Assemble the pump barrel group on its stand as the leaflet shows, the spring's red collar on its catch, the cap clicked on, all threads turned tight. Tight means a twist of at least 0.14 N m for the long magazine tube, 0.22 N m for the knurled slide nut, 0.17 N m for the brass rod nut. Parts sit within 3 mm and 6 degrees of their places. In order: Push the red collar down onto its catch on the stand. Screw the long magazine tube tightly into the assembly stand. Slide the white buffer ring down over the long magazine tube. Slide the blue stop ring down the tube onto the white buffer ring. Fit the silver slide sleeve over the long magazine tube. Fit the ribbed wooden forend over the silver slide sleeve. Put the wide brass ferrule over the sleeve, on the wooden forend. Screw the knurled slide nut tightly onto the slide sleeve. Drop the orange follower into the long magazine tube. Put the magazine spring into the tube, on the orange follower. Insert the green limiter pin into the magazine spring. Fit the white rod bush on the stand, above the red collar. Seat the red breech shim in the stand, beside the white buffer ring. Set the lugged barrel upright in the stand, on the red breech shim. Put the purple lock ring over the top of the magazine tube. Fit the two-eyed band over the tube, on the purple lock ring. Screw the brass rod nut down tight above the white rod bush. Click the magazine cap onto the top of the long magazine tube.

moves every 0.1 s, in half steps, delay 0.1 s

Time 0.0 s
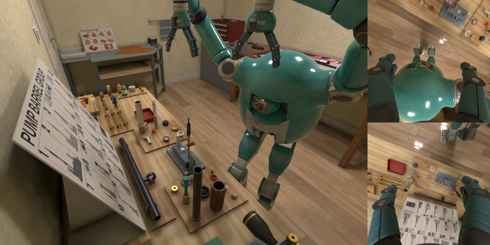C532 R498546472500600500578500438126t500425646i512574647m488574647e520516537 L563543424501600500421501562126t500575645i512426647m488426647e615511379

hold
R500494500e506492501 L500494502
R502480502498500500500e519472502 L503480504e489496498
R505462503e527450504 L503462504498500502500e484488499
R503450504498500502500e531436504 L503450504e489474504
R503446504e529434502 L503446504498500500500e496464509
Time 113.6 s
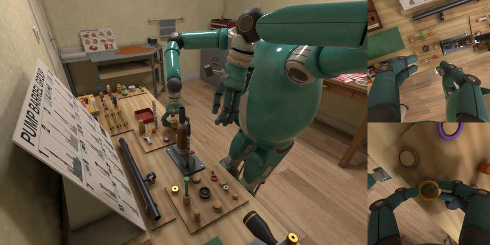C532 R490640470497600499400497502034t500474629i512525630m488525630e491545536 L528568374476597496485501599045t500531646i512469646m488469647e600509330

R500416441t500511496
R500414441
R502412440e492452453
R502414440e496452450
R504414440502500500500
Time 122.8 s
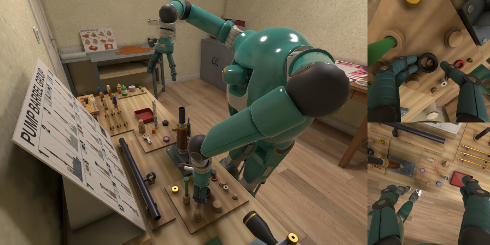C532 R478568464483597481425500566126t500424645i512574647m488574647e502511549 L521642367511598516535481592041t500530646i512471647m488472647e560531333

Lt500496500i500505500m500504500
Lt500495499i500502500m500504499
Lt500490497i500505499m500507498
Lt500487496i500508498m500510497
Lt500488496i500507498m500509497
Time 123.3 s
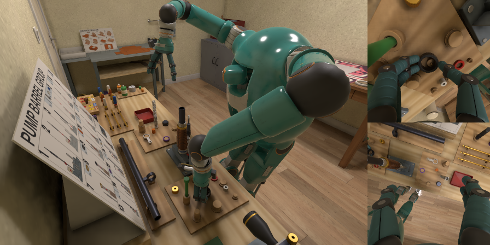C532 R478568464483597481425500566126t500424645i512574647m488574647e502511549 L521642368511598516535481592036t500527645i512474646m488474647e560531333

Lt500488496i500508498m500511497
hold
Lt500487496i500508498
Rt500505500i500496500m500496500 L500498500
Rt500513500i500488500m500488500 L500488500
L500472502
Rt500510499i500490499m500489499 L503450514500498500500e513466501
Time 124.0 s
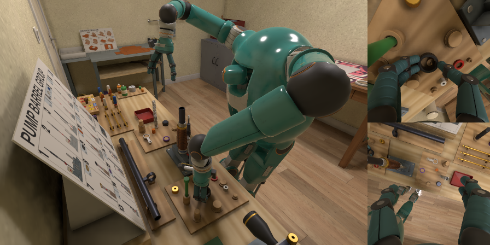C532 R478568464483597481425500566116t500433646i512566647m488566647e502511549 L521641367511598516535481592035t500526645i512475646m488474647e561530332

Rt500507500i500490500m500489500 L504432528498498502500
Rt500506500i500489500m500489500 L507418542496498503500
Rt500505500i500488500m500488500 L507408545496496503500
Rt500506500i500489500m500489500 L502402547496496503500
Rt500507500i500489500m500488500 L497400544496496503500
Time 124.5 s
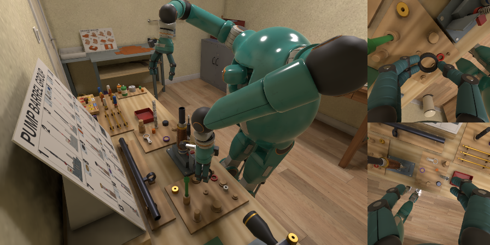C532 R478568464483597481425500566088t500444646i512550647m488549647e502511549 L522620377508599514533484593035t500526645i512475646m488474647e567517333

Rt500508500i500488500m500488500 L492402540498496500500e509454514
Rt500509500i500488500m500488500 L486400540498496502500
Rt500509500i500489500m500490500 L476400542496496503500
Rt500509500i500495500m500495500 L470408543496494501500
Rt500509500i500496500m500496500 L462414551496494501500e471456537
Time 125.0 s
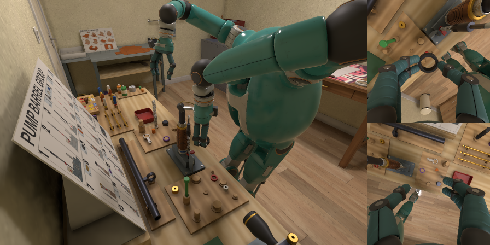C532 R478568464483597481425500566060t500456646i512533647m488533647e502511549 L517592388505599511530488595035t500526645i512475646m488474647e567506338

Rt500511500m500498500 L457422560495496503500e459454549
Rt500504499i500494499m500494499 L454434571495496503500e450460555
Rt500502500i500499500m500499500 L452450582495494503500e440466566
Rt500504499i500497499m500497499 L454474585492492502500e432474576
Rt500512498i500493499m500494499 L462492583490490502500e437476581
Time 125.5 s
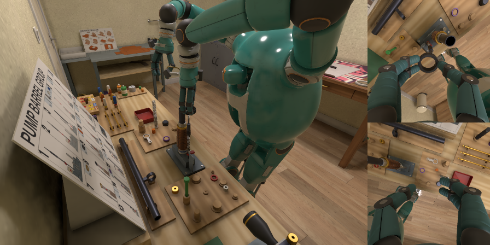C532 R478569464483597481425500566047t500465645i512529646m488529646e502511549 L505575406502600506525494597035t500526645i512475646m488474647e552496355

Rt500501500i500500499m500501500 L477514558492492502500
Rt500499501i500503501m500503501 L492528528494494501500
Ri500505501 L500524508
L500514500
L500508498
